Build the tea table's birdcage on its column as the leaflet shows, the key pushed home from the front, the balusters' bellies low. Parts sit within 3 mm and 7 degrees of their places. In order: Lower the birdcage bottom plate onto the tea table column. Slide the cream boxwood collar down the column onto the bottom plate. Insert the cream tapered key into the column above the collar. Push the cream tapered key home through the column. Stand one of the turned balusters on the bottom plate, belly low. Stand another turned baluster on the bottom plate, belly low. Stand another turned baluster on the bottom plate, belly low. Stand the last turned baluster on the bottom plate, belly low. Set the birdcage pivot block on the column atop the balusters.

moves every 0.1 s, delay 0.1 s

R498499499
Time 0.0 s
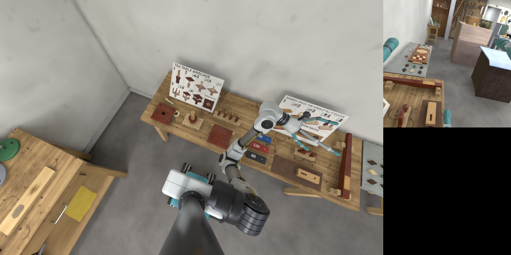C569 R651670295587514452451531419175t500404700i583548700m417548700e552732284

B500503500
B500512500
R497498500 B500525500
B500538500
B500549500
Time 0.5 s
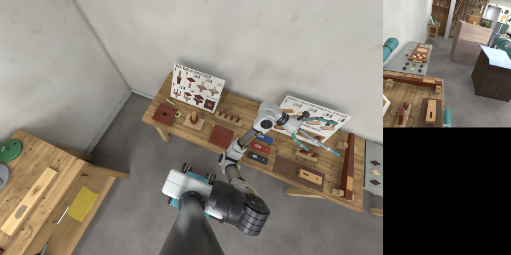C569 R648671296587514452450530419175t500404700i583548700m417548700e549732285

B500558500
B500564500
B500567501
B500568501
B500567500
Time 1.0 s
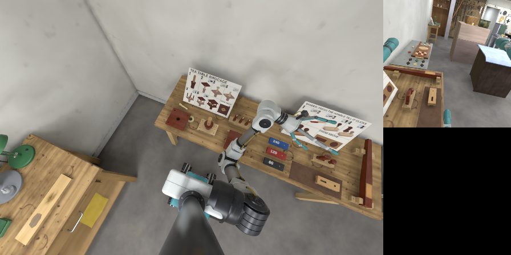C569 R649670296587513452451531419175t500404700i583548700m417548700e550732284

B500563500
B500556500
B500548500
B500538500
B500526501
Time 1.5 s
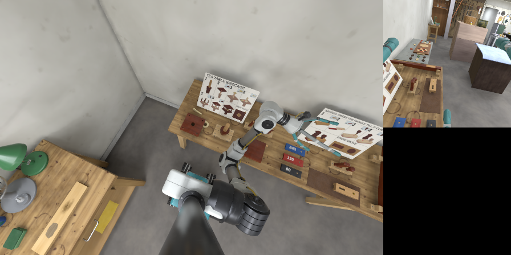C569 R652670295587513452451530419175t500404700i583548700m417548700e557732282

B500513501
hold
hold
hold
hold
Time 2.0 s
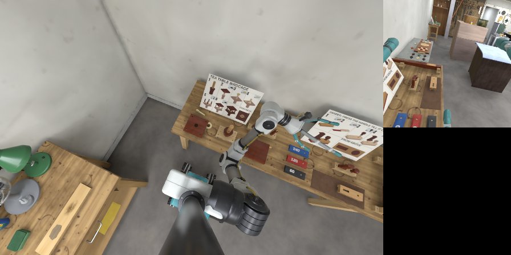C569 R652670295587514452450530419175t500404700i583548700m417548700e554732283

hold
hold
hold
hold
hold
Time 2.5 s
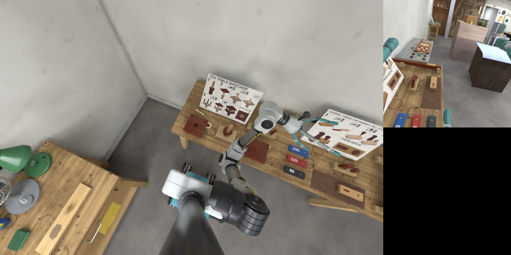C569 R651670295587514452451530419175t500404700i583548700m417548700e552732284

hold
Rt500499500
Rt500494497i506503497m494503497
Rt500484491i514508491m486508491
Rt500477487i520512486m480512486
Rt500479487i519511486m481511486
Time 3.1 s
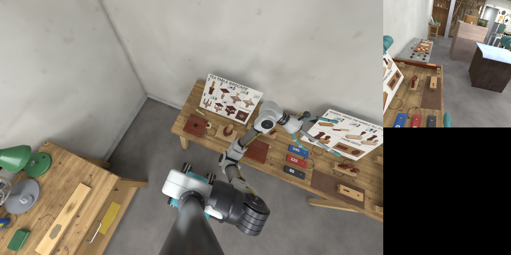C569 R651670295587514452450530419175t500392693i592553694m408553694e552732284

hold
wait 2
Rm500500499
R496498499500501500500t500504501i496498501m504498501
R491497496498503499500t500511505i491495505m509495505
R483496494495507497500t500504502i495497503m505497503
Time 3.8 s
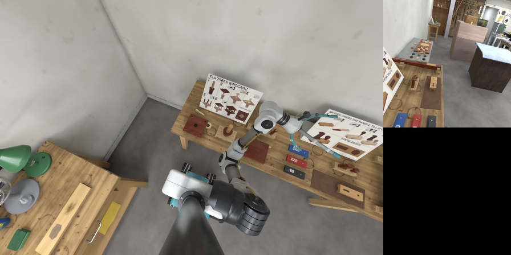C569 R651670295587514452450530419175t500377683i607562683m393561683e552732284

R472493490492511495500i501500499m501500500
R462489487490515492500t500503502i498499501m503499502
R454485486489518490500t500508503i492495504m507496504
R448482485488519488500t500498499i500500499m501499501
R445480487488519487500t500499500i498499502m501499502e497505492
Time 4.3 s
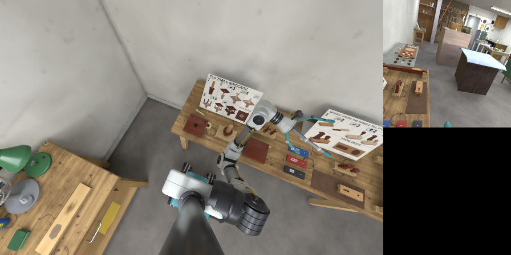C569 R638666290578501438440526424175t500388688i597556688m403556688e548733282

R444478489488519485500t500506503i494497503m506496503
R443476491489519484500t500504502i501501499m499500500
R443476493489519483500i501500500m499501499
R443476495489518483500i503502500m497502499
R443477498489518483500
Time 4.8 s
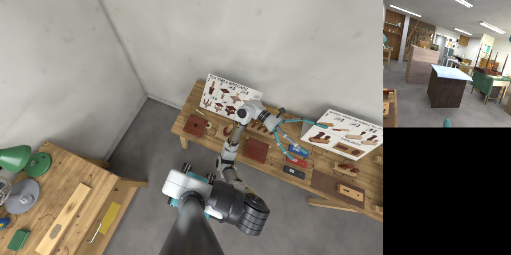C569 R619658286562479424429528435175t500388689i598557687m403556689e547735279

R443478500489518483500e507503495
R443480502490518482500e510503496
R444482504490518482500e511503496
R445485505491518482500e512502497
R445487506491519483500e512501497
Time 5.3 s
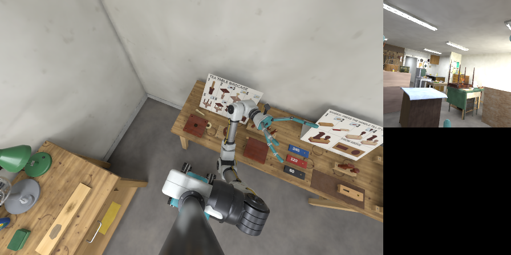C569 R594647286534455417423537449175t500387689i598557689m403556689e550736277

R446490507492519483500
R447494508494520483500
R449497509495520483500
R451500510496521483500
R453503511498521483500
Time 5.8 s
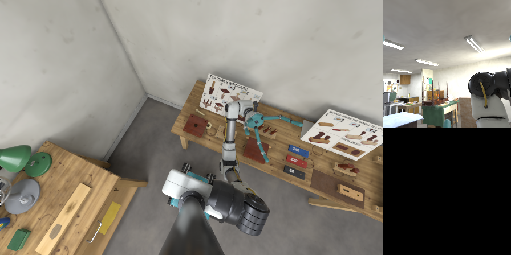C569 R574644289505444417421548462175t500387689i598557689m403556689e553737276

R455507511500521483500
R457510512502521483500
R459513512504521483500
R461515512505520484500
R463518512507520484500
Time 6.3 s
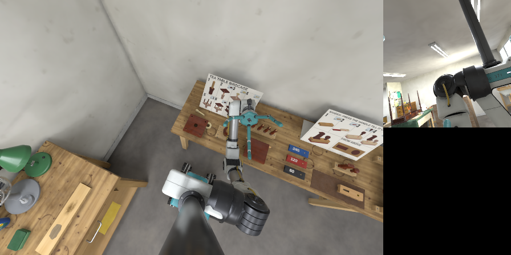C569 R553647294468447422427567485175t500387689i598557689m403556689e559735277

R465520512509519484500e526492506
R467523512511518483500e533490505
R469524512512517483500e545488502
R472526512514515482500e553484501
R473528512515514482500e556481500
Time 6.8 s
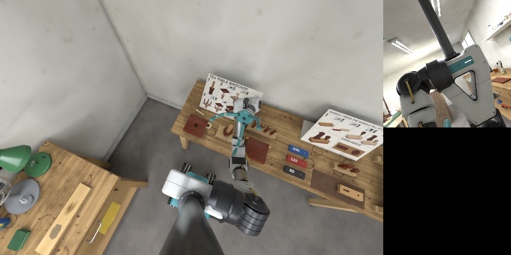C569 R539657299440466427442581510175t500387689i598557689m403556689e571732279

R475530512516512482500e554477501
R476532513517511482500e552475501
R477533513517510482500e551471501
R478534514517509481500e551468502
R479535514517507481500e549464503
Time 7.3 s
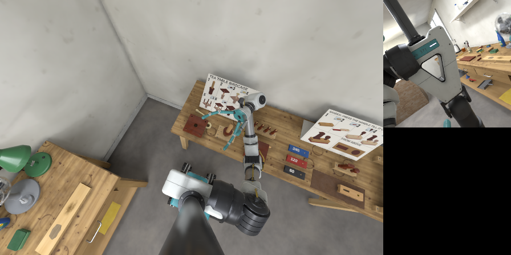C569 R529669304426494433462587533175t500387689i598557689m403556689e587724279

R479537515517506480500e545461504
R479538516517505480500e541459506
R479540517517504480500e537457507
R480541517517504479500e533456509
R480543518517503479500e526458511
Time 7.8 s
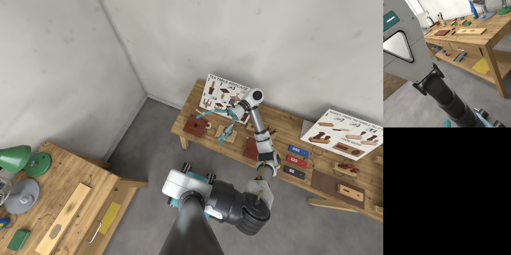C569 R521686311424527440487584554175t500387689i598557689m403556689e603710281

R481544518516503478500e516465513
R481545519516502478500
R481546520515502478500
R480548521515502478500
R480550522515502478500
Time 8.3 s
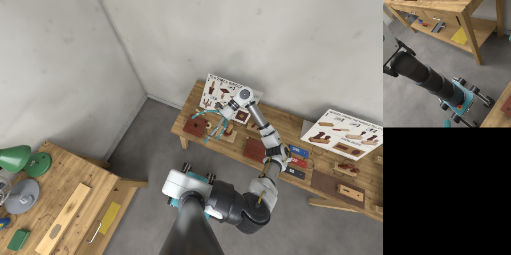C569 R514707320437561452513569571175t500387689i598557689m403556689e607696288

R481551523516503478500
R481552524516503478500
R482553525516503479500
R482555525517503479500
R482556526517503480500
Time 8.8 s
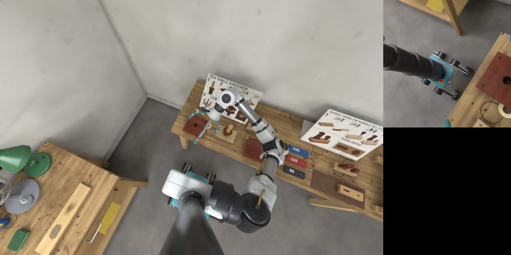C569 R509729330456584468532548582175t500387689i598557689m403556689e601693296

R483558526518502480500
R484558527519502481500
R485558527520501482500
R486558527521501484500
R487555526521500485500
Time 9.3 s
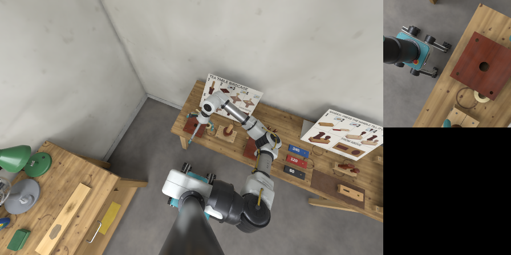C569 R505750341477597488543521588175t500387689i598557689m403556689e595693301

R488549524520499487500
R491539520517498490500
R493527515513498493500
R496515508
hold
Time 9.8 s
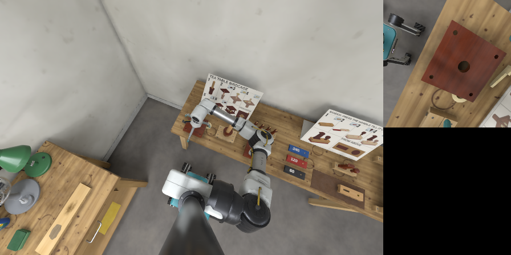C569 R503769352494599512542492590175t500387689i598557689m403556689e587695304

R499502501
R499500500501500500500
hold
hold
R498506501497500499500t500504503i496497504m503498503
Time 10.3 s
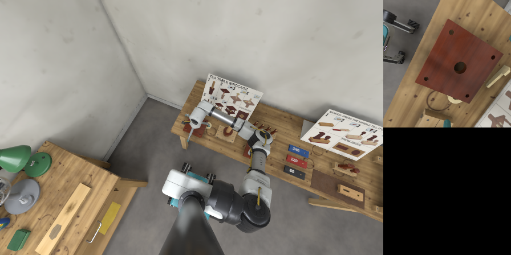C569 R503771353495599515542489590175t500387689i598557689m403556689e587695304

R498514503494500498500t500505504i495497504m504498504
R497523505490500496500m504498503
R497529507489499495500t500505502i492495503m507496503
R497531506490499496500t500501500i499500500m501499500
R497530504493500497500m499500500
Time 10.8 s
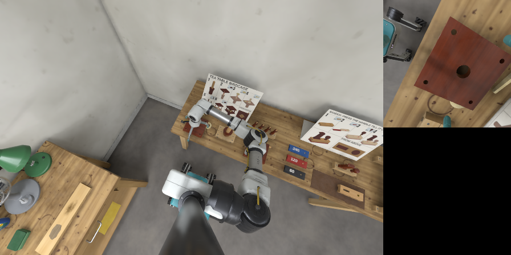C569 R503777354498600505542496591175t500394693i590552694m409553693e582696306

R498527502t500498500e487513497
R498522500
R499515500500500500500i501500500
hold
hold
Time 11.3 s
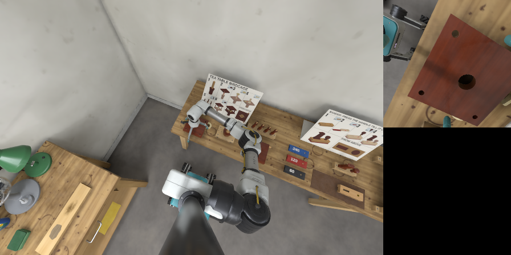C569 R503787354500600500541500591175t500392693i593554693m407554693e576700306

Rt500504502i498499502m502499502
Rt500509505i493496505m507496505
R499499499t500513506i489494506m511494506
Rt500511505i488493505m511494505
Rt500510502i490494502m510495502
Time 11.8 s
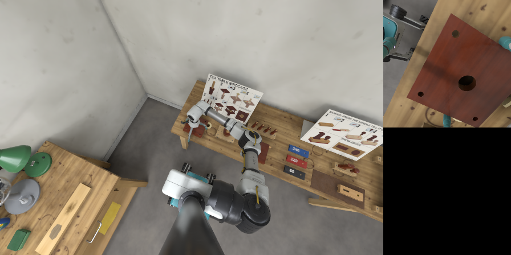C569 R503788354500600500541500591175t500403698i586550698m414549698e576701305

Rt500510500i502501499m498501499
Rt500511500m497503499
Rt500512500
Rt500512500i503503499m498502499
Rt500511500i502502499
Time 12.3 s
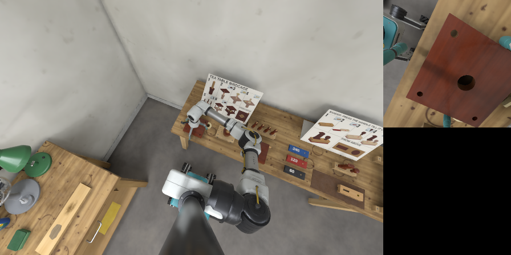C569 R503787354500600500541500591175t500421700i588550697m411551697e576701305

Rt500512500
Rt500512500
Rt500512500
Rt500512500
Rt500512500
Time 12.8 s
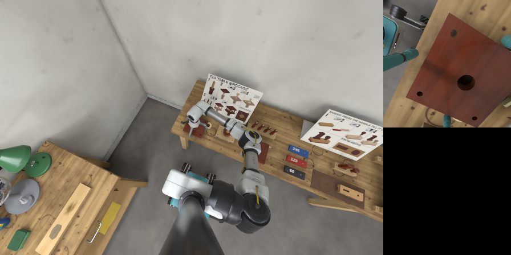C569 R503787354500600500541500591164t500441700i590552696m411552696e576701305

Rt500503500i492495504m507496504
Rt500510499i478487508m521488508
Rt500502500i496498503m504498503
Rt500506499i494497502m507497502
Rt500514498i478490506m522489506
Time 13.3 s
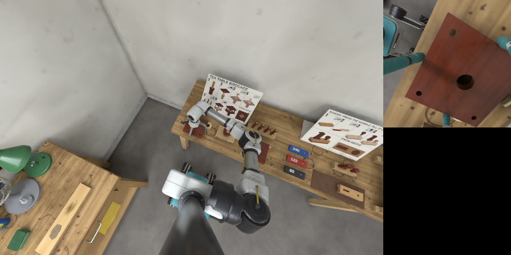C569 R503787354500600500541500591151t500451699i586548699m414548699e576701305

Rt500525496i462479508m539479508
Rt500526496i459478508m541478508
Rm541479508
Ri460480508
Rm541480508
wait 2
R499490500
R500479500i460481508
R502461499
R506447497
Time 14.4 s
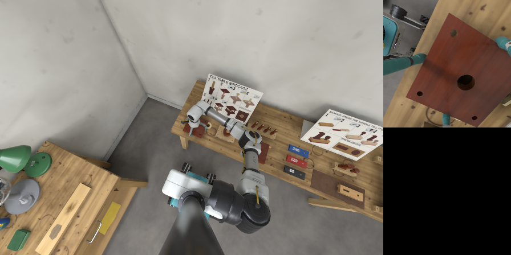C569 R503785354500600500541500591145t500455699i584546699m416547699e577699306

R512436495i459482508m542480508
R519432492
R528434490e533473498
R537438488
R545445485
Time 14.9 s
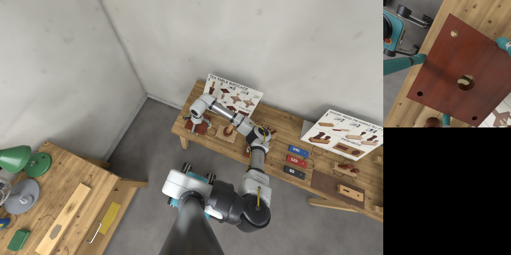C569 R508764352500600501541500591145t500455699i584547699m416547699e585690307

R551451483t500523496m542481508
R557459482
R561465480
R563471480i459483508m543481508
R565475479
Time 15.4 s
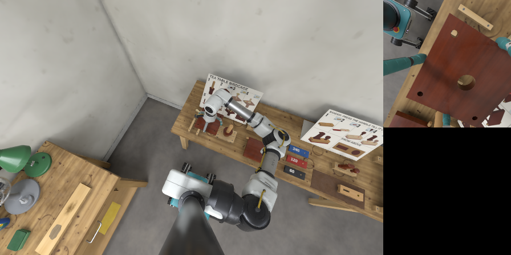C569 R527746346499600501541500591145t500455699i584547699m416547699e603682300

R565478479
R565482479
R560491481m542482507
R552501483
R536511487
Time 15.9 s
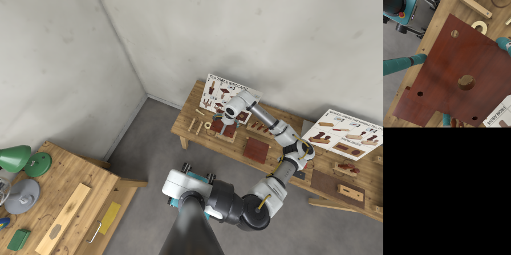C569 R552738339499600501541500591145t500456699i584547699m416547699e621676284

R522517492i458483507m543482508
R509514496
hold
Ri458484508m542483508
R499499499501501499500
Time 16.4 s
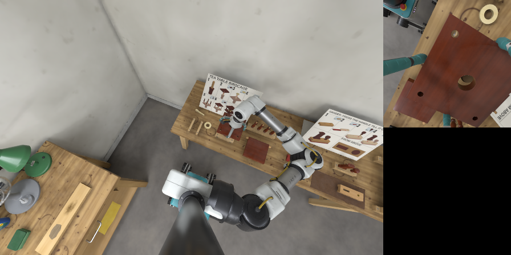C569 R562744336500600500541500591145t500456698i584547699m416548698e626677276

hold
Rt500521497i459484508m542483508
R499498500501500500500
hold
hold
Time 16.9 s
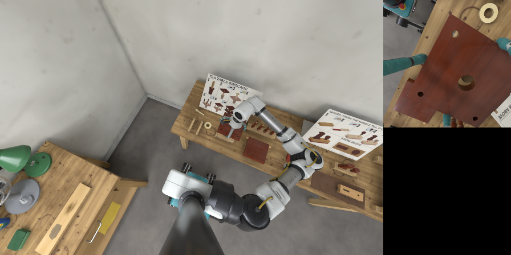C569 R562744336500600501542499591145t500456699i584548699m416548698e626677275

R499499503m543484508
R500500506
R500503507
R500506505i459486508
R499509502
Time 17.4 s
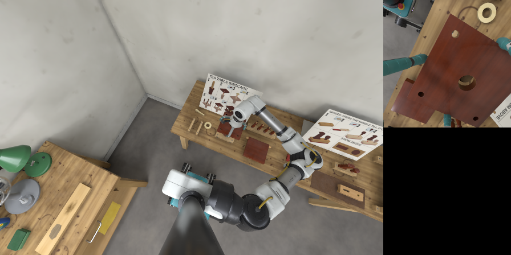C569 R562745338500600501542500591145t500457699i584548698m416549698e626678276

R498511500
R498516499
R498521499
R499526499
R499529499
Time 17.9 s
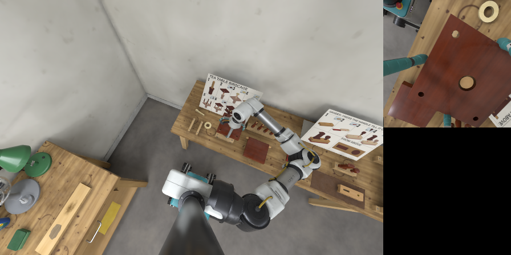C569 R562751338500600501542500591145t500457699i584549698m416549698e626680275

R499529500
R499530499
R498530499
R498530499
R499529499
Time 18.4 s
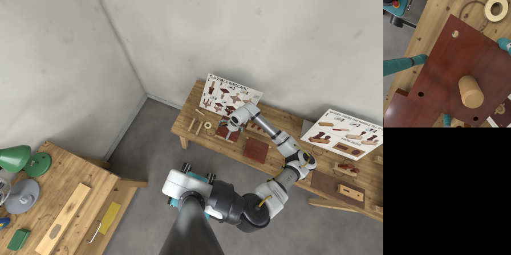C569 R562764338500600501542500591145t500457699i584549698m416549698e624686274

R499526500t500519497i459486507m543484508
R499522500
R498517500
hold
R498504499t500518497i458486508
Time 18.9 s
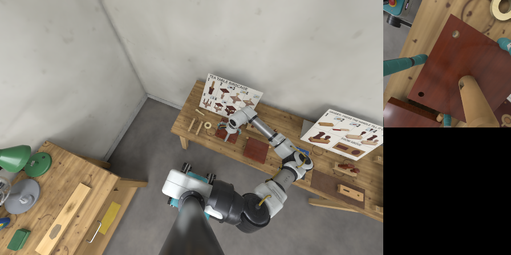C569 R562773338500600501542500591145t500457699i584549698m416549698e623689274

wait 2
R499500499t500509499i479493506m521492506
Rt500499500i500499500m500499500
Ri501500500m499500500
Rt500498500i501500500m499500500
Rt500498500i501501500m499501500
Rt500497500i501501500m499501500
Rt500487501i505503497m495503497
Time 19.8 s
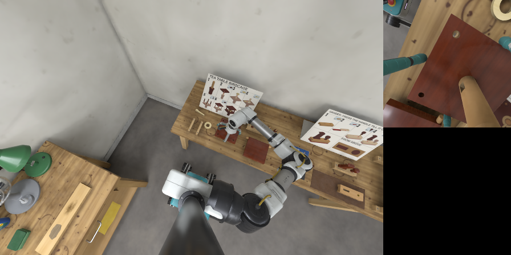C569 R562773338500600501542499591152t500454698i587551697m413551697e623690274

Rt500477501i509505493m491505493
Rt500469501i512507490m488507490
Rt500468500i514508488m485508488
Rt500468497i512507491m487507491
Rt500475494
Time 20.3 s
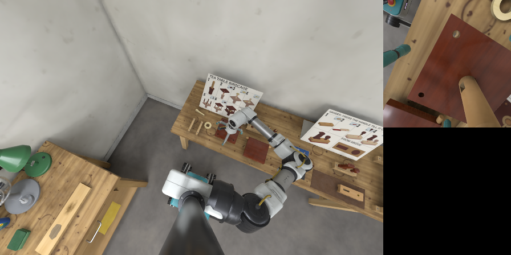C569 R562773338500600501542499591175t500419700i600558687m400558688e623690273

Rt500485494
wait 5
Ri498499500m502499500
Ri497498501m503498501
Ri496498502m504497502
Ri497498502m504498502
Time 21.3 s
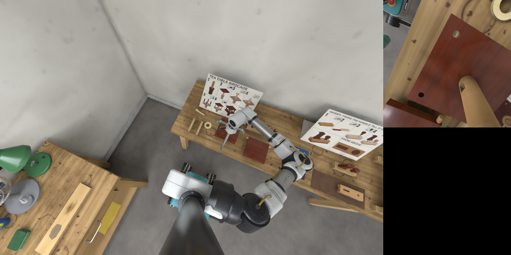C569 R562773338500600501542499591175t500393693i603560684m396560684e623690273

Ri497498503m504498503
Ri496498503m504498503
Ri496498503m504497503
Ri496498503m504497503
Ri496497504m504497504
R497498499i496497504m504498504
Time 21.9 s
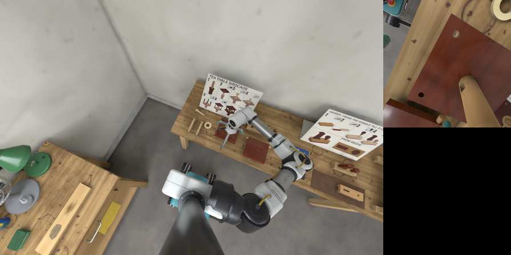C569 R562773338500600501542499591175t500393693i598557689m402556688e623690273

Ri496497504m504498504
Ri496498503m504498503
hold
hold
R498488500
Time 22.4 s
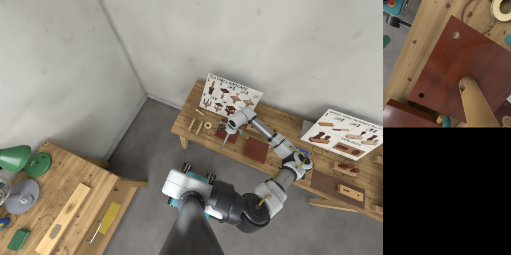C569 R562773338500600501542499591175t500393693i593553693m407554693e623690274

R498476500t500502502i498499502m502499502
R499457500t500508505i493496505m507496505e506486500
R499443500t500512506i489494506m510494506
R499431499t500513504i489493504m511494504
R499426499t500511502i490494502m510494502
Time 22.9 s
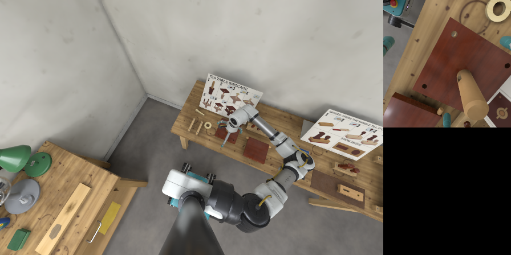C569 R562763338500600501542499591175t500401698i586550698m413550697e624686274

R499423499t500511500i491495500m509495500
R498422499500500500500t500512500i490494500m511494500
R497422500504500499500t500511500i490495500m511494500
R493423502509501499500t500512500i490494500m511494500
R484431509514501498500t500511500i490494500m511494500
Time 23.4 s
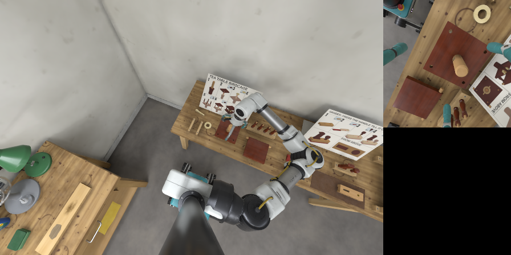C569 R562735338500600502542498591146t500421700i569540700m431540699e626674277

R473441518518502499500t500511500i490494500m511494500
R460461530521502500500t500512500i490494500m511493500
R451480539520501502500t500511500i490494500m511493500
R446499546510501502500t500511500i490494500m511494500
R446513549499501503500t500512500i490494500m510494500
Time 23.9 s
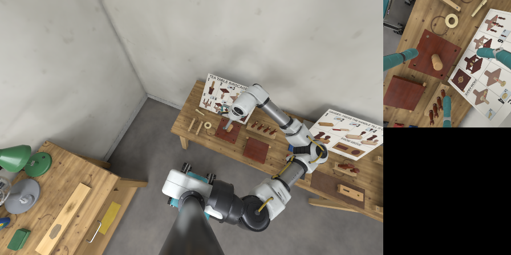C569 R550714349501596527544476587104t500441700i552530700m450529699e621666287

R449528548488501502500t500505500i496498500m505497500
R454542544483501501500t500505500i496498500m503498500
R464554534481502500500i496498500m504498500
R475564524481502499500t500509499i489494499m511494499
R486571513486501499500t500501500i499500500m501500500
